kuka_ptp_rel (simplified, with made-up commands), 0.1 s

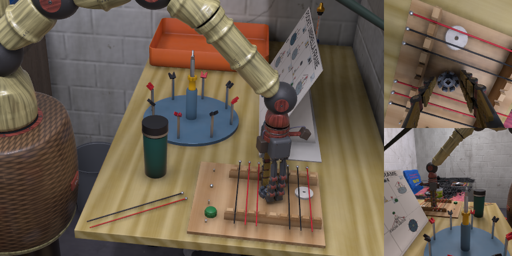R joints -3 47 24 65 0 43 162, 742 41 888, 0 0 -100, 36 -93 0, 58. Torso joints 324. Camera 651 -1213 1831, -9 85 -52, 99 12 2

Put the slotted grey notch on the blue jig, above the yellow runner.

PTP_REL {A1 -0.02, A2 0.06, A3 -0.06, A4 -0.07, A5 -0.07, A6 0.20, A7 -0.44}
GRIP(43.8)
